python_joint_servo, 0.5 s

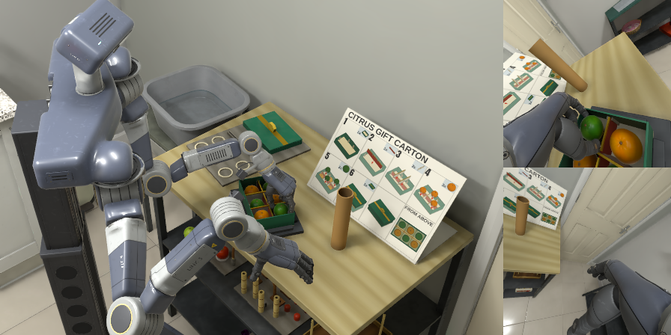R joints 83 67 -50 108 68 -97 8, 422 -408 1241, 0 0 -100, 100 0 0, 96, tips 15 -12 123, 21 106 124, 4 106 125, -13 107 122, -28 104 102. L joints -39 23 43 85 12 -72 -45, 529 80 962, 4 -3 -100, -78 62 -4, 29, tips 16 -17 125, 15 -77 126, 7 -45 63, -10 -42 56, -22 -41 51. Torso joints 749. Base. Camera 216 -1300 2335, 12 75 -65, 99 -15 0
right.servo_j([1.444, 1.168, -0.869, 1.885, 1.195, -1.690, 0.137])
right.gripper.move(0.096)
right.move_thumb(0.015, -0.012, 0.123)
right.move_index(0.021, 0.106, 0.124)
right.move_middle(0.004, 0.106, 0.125)
right.move_ring(-0.013, 0.107, 0.122)
right.move_little(-0.028, 0.104, 0.102)
left.servo_j([-0.676, 0.394, 0.757, 1.481, 0.208, -1.262, -0.793])
left.gripper.move(0.029)
left.move_thumb(0.016, -0.017, 0.125)
left.move_index(0.015, -0.077, 0.126)
left.move_middle(0.007, -0.045, 0.063)
left.move_ring(-0.010, -0.042, 0.056)
left.move_little(-0.022, -0.041, 0.051)
torso.move(0.749)
base.move(0.000, 0.000, 0.000)

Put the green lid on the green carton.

left.servo_j([-0.646, 0.448, 0.736, 1.582, 0.162, -1.397, -0.747])
left.move_thumb(0.015, -0.016, 0.125)
left.move_index(0.015, -0.076, 0.125)
left.move_middle(0.007, -0.043, 0.070)
left.move_ring(-0.010, -0.041, 0.060)
left.move_little(-0.021, -0.039, 0.056)
